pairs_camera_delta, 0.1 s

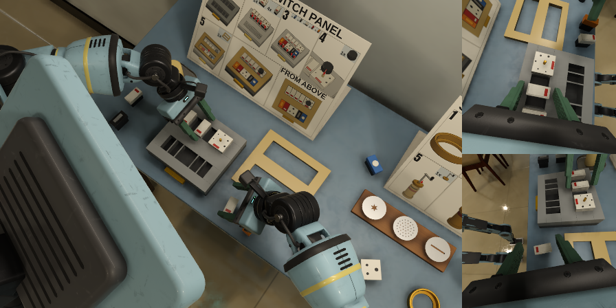R 1 106 1011, -58 -2 82, 46 -84 30, 65. L -73 -70 1108, 44 60 67, -60 75 -27, 58. Base. Camera 1082, -1 -34 -94

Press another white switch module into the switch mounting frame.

R: position x=+0 y=+0 z=+0 | L: position x=+0 y=+0 z=+0 rotation rx=+0.1 ry=-0.1 rz=+0.0 grip=-1
